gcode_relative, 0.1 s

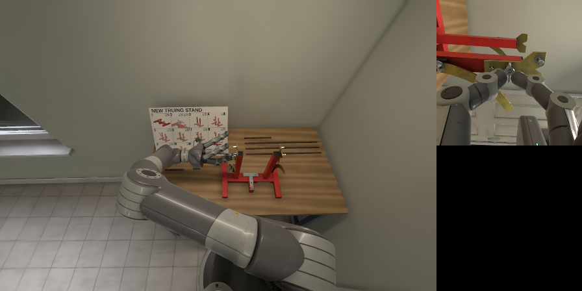R 431 222 256, 21 -98 0, 2 0 100, 4, tips 0 -15 176, 30 123 158, 0 13 177, -30 126 156. Base. Camera 9 172 981, 54 12 -83, 22 -98 0

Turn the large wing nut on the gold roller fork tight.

G91 G1 X-0.4 Y1.9 Z-0.1 A-2.4 B10.6 C-0.4 S7.4
